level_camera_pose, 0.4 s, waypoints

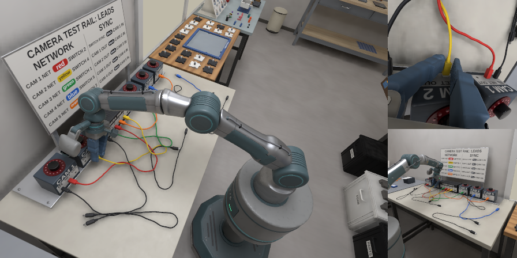R -257 793 489, -3 95 -32, -35 -31 -88, 17. Base. Camera 842, 13 74 66, 99 -17 0
R436698372497595468465469412017 B500500500

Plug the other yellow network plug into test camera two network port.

R436698372497595468465469412001
